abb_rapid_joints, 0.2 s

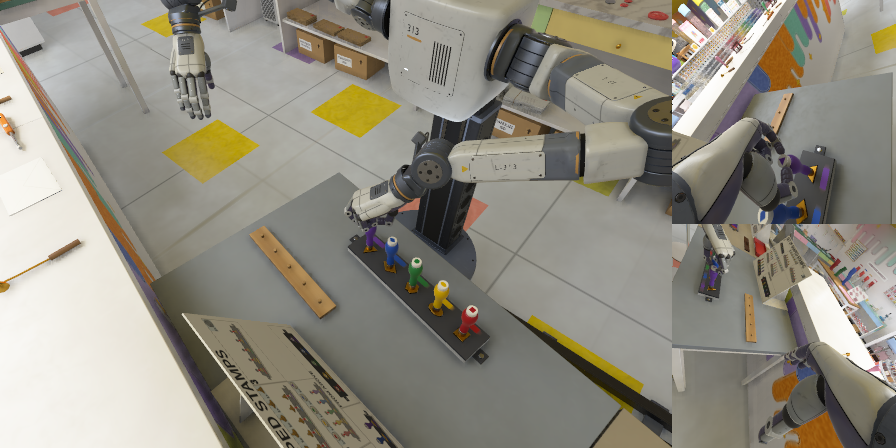R joints -39 117 42 97 129 -55 -32, 540 -319 1113, 0 0 -100, 65 76 0, 96, tips 15 -12 123, 21 106 124, 4 106 125, -13 107 122, -28 104 102. L joints 112 55 -123 124 75 -34 25, 475 137 967, 3 -1 -100, -64 77 -3, 11, tips 17 -28 106, 18 -64 108, 7 -45 63, -10 -43 56, -22 -42 51. Torso joints 695. Base. Camera 885 500 1638, -42 -48 -77, -71 70 -5
T_ROB_R: MoveAbsJ [-38.6,116.7,41.9,97.2,129.0,-54.8,-31.9], vmax, fine, tool0;
T_ROB_R: g_MoveTo 96.0;
T_ROB_R: Set_thumb [15.0,-12.0,123.1];
T_ROB_R: Set_index [21.1,105.7,124.2];
T_ROB_R: Set_middle [4.0,106.3,125.3];
T_ROB_R: Set_ring [-12.5,106.7,121.6];
T_ROB_R: Set_little [-28.1,104.4,102.2];
T_ROB_L: MoveAbsJ [112.0,55.3,-123.1,123.9,75.5,-34.5,24.9], vmax, fine, tool0;
T_ROB_L: g_MoveTo 11.0;
T_ROB_L: Set_thumb [17.3,-28.3,106.4];
T_ROB_L: Set_index [18.2,-63.9,108.2];
T_ROB_L: Set_middle [6.7,-44.6,62.7];
T_ROB_L: Set_ring [-9.9,-42.6,55.9];
T_ROB_L: Set_little [-21.8,-41.6,50.8];
Set_torso [694.5];
Set_base [0.0,0.0,0.0];

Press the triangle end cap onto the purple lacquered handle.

T_ROB_R: Set_ring [-12.6,106.7,121.6];
T_ROB_L: g_MoveTo 18.2;
T_ROB_L: Set_thumb [17.3,-24.3,106.4];
T_ROB_L: Set_index [17.1,-70.5,107.3];
T_ROB_L: Set_middle [6.7,-42.6,69.7];
T_ROB_L: Set_ring [-9.9,-41.6,59.9];
T_ROB_L: Set_little [-21.8,-40.6,53.8];
Set_base [0.0,0.2,0.0];
